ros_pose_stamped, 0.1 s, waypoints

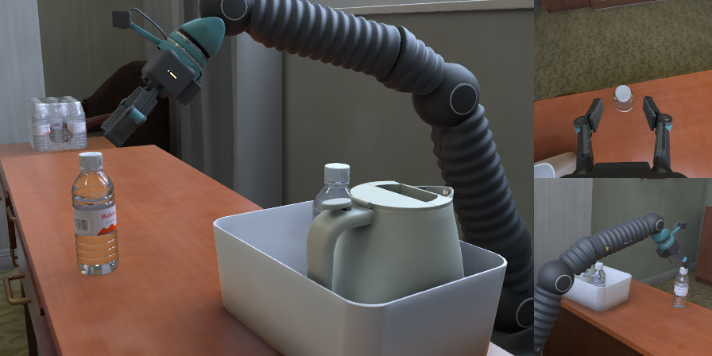R 744 -104 200, 69 -10 -71, -15 -99 0, 64. Camera 919 716 335, -43 -87 -24, -89 45 0
pose: {position: {x: 0.7438, y: -0.1043, z: 0.2004}, orientation: {x: 0.923, y: -0.070, z: 0.378, w: 0.028}}
gripper: {position: 0.0637}

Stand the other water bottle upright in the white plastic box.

pose: {position: {x: 0.7465, y: -0.1052, z: 0.1952}, orientation: {x: 0.923, y: -0.066, z: 0.379, w: 0.028}}
